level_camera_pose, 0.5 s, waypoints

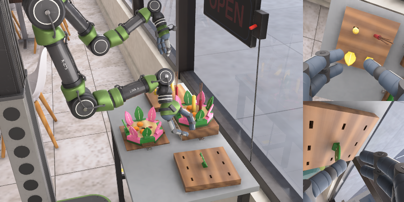R 120 836 1204, 64 72 -25, 70 -41 59, 18, tips 0 -18 145, 12 17 147, -12 16 146. L 46 722 1760, 9 99 7, 44 2 -90, 28, tips 0 23 146, 12 -22 147, -12 -22 147. Base. Camera 986, -2 50 87, 100 4 0
R530709551564572475570459559018t500500500i500500500m500500500 L512680690509599507544502410028t500500500i500500500m500500500 B500500500

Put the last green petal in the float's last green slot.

R539719540545563436588459523018 L512681690509599507544502410028i500500499m500500499
